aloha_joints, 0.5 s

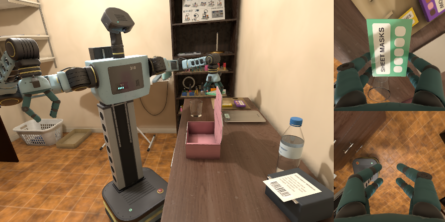R joints 114 105 -79 127 -76 114 -66, 303 -418 1053, 14 0 -99, 2 -100 0, 30, tips 18 -23 131, 19 23 131, -19 23 131, -19 -23 131. L joints 111 117 -101 119 -96 100 8, 283 516 916, 2 3 -100, 99 11 2, 69, tips 19 42 131, 19 -43 131, -19 -42 131, -19 42 131. Torso joints 632. Base. Camera 1044 -452 1270, -75 56 -36, 62 78 -7
[1.942, 2.043, -1.767, 2.073, -1.682, 1.754, 0.143, 0.62, 0.019, 0.042, 0.131, 0.019, -0.043, 0.131, -0.019, -0.042, 0.131, -0.019, 0.042, 0.131, 1.996, 1.828, -1.378, 2.214, -1.333, 1.981, -1.160, 0.27, 0.018, -0.023, 0.131, 0.019, 0.023, 0.131, -0.019, 0.023, 0.131, -0.019, -0.023, 0.131, 0.632, 0.000, 0.000, 0.000]

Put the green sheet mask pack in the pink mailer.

[1.951, 1.737, -1.751, 2.366, -1.513, 1.755, 0.501, 0.48, 0.019, 0.033, 0.131, 0.019, -0.026, 0.130, -0.019, -0.027, 0.130, -0.019, 0.026, 0.130, 1.998, 1.825, -1.375, 2.211, -1.331, 1.985, -1.159, 0.27, 0.018, -0.024, 0.131, 0.019, 0.023, 0.131, -0.019, 0.023, 0.131, -0.019, -0.023, 0.131, 0.630, 0.000, 0.000, 0.000]
